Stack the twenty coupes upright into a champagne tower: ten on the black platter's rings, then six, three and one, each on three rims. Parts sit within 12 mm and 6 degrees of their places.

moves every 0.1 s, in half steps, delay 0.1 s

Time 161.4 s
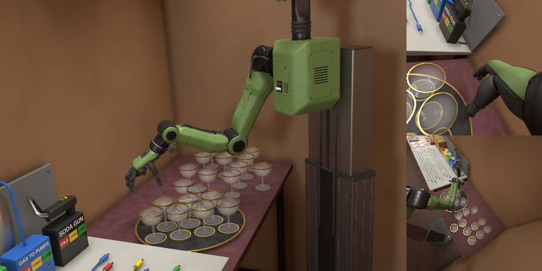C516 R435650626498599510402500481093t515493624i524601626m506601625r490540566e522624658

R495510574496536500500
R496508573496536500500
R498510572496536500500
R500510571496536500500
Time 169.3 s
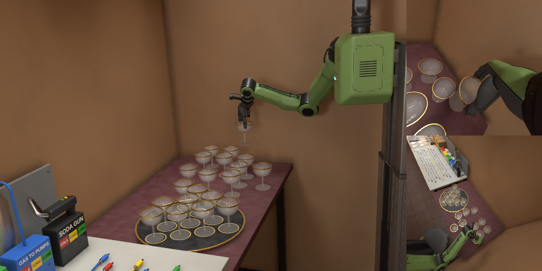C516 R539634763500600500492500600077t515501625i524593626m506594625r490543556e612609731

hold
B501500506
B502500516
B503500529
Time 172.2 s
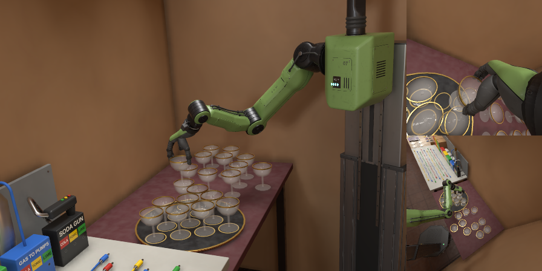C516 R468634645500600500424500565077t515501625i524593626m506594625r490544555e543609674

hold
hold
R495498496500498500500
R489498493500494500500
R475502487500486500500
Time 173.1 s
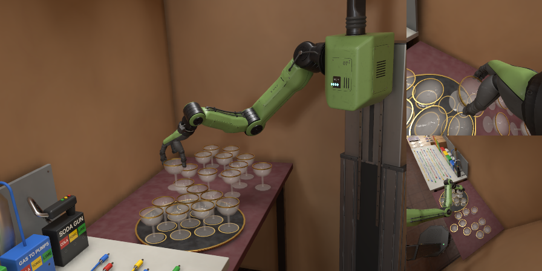C516 R462637641501600500416500554077t515501625i524593626m506594625r490544555e541609670

R493578497499482503500
R501578502500484500500
R502566499500488500500
R501546497498490501500
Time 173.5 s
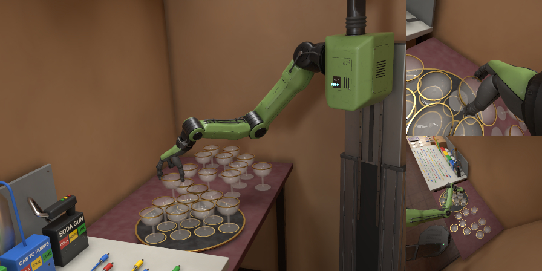C516 R459652640500600501409500542077t515501625i524593626m506594625r490544555e545612669

R502528499
R501512502500498500500
hold
hold
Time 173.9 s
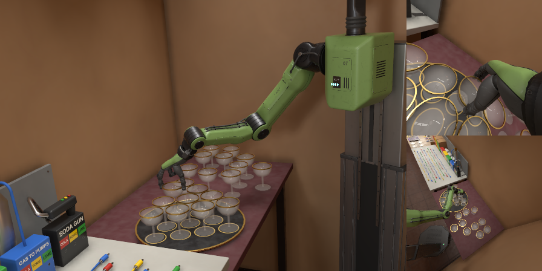C516 R459659640500600500407500537077t515501625i524593626m506594625r490544555e546614669

hold
hold
hold
R501496497
hold
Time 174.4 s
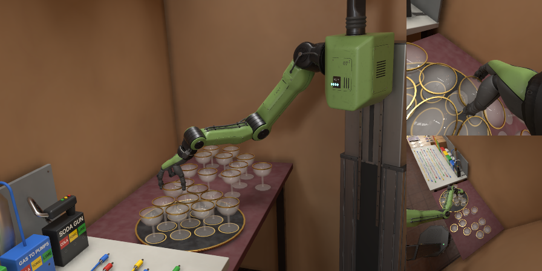C516 R459659640500600500407500537077t515501625i524593626m506594625r490544555e546614669

hold
hold
R500506500503494501500
R502514499504490500500
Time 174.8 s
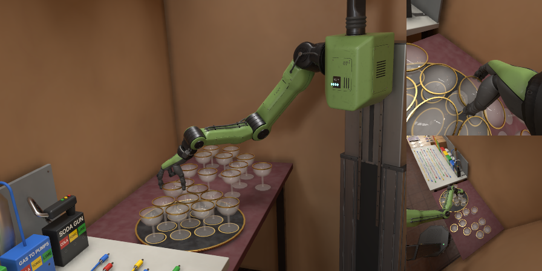C516 R459659639500600500407500537077t515501625i524593626m506594625r490544555e546614669

R502520499502490499500
R502520499502494499500
R500516500500496500500
R500510500
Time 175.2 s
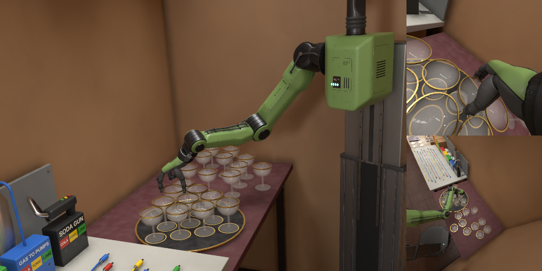C516 R459663639501600502405500531077t515501625i524593626m506594625r490544555e547614668

R502506499500498500500
R502506499t500511501i500496501m500493500
Rt500504500i500499500m500498500
R500502500t500499500i500501500m500501500
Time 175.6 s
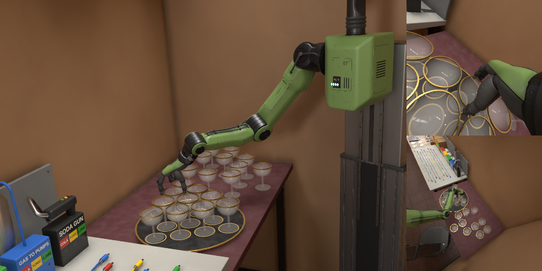C516 R459665639501600502405500530077t515501625i524593626m506594625r490544555e548615668

Rt500498500i500502500m500502500
Rt500497500i500503500m500503500
hold
Ri500502500m500503500r500499501
Rt500499500i500502500r500498505
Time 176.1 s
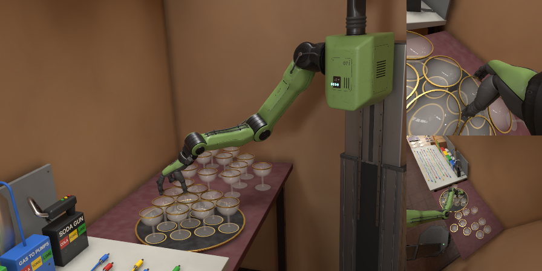C516 R459665639501600502405500530085t515497625i524597626m506597625r490544555e548615668

Rt500498500
R500496500i500501500r500499505
R500490500500502500500r500499505
R500478500500504500500t500499500r500499505
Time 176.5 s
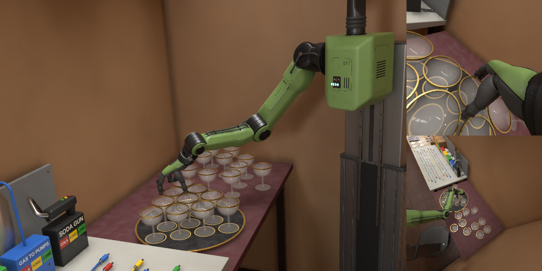C516 R459665639501600502405500530089t515495625i524599626m506599625r490541561e548615668

R502464499500508500500r500499504
R510460501498510501500t500498500i500502500m500502500
R524468504498510501500
R542482507498510501500
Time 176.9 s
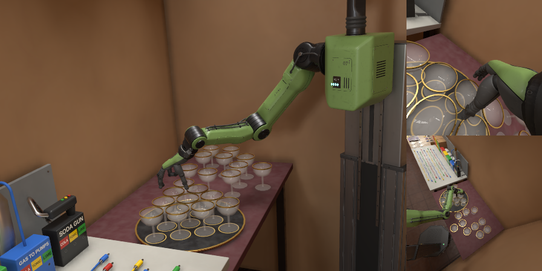C516 R461658640500600502407500536092t515493625i524600626m506600625r490540566e547614669

R555492508498510501500
R552498508497508499500
R538500504
R520502502499502498500
